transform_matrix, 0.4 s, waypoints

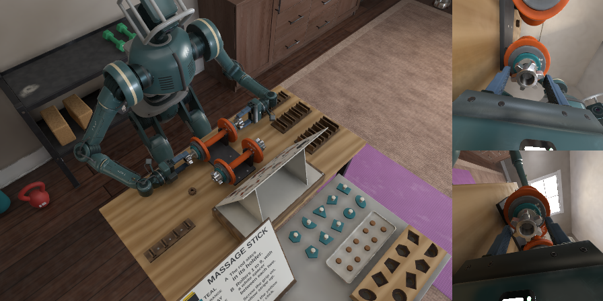R 336 -162 81, 1 100 -1, 7 1 100, 68. L 340 154 81, -1 -100 -1, -6 -1 100, 68. Base. Camera 1081 -575 1216, -46 40 -79, 68 73 -3
right matrix: -0.998 0.068 0.012 0.336 0.013 0.007 1.000 -0.162 0.068 0.998 -0.007 0.081; gripper: 0.068
left matrix: 0.998 -0.063 -0.009 0.340 -0.009 -0.005 -1.000 0.154 0.063 0.998 -0.006 0.081; gripper: 0.068
base: 0.000 0.000 0.000

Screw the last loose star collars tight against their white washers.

right matrix: -0.628 -0.778 0.011 0.335 0.001 0.014 1.000 -0.158 -0.778 0.628 -0.008 0.081
left matrix: 0.623 0.782 -0.012 0.341 -0.007 -0.010 -1.000 0.150 -0.782 0.623 0.000 0.081
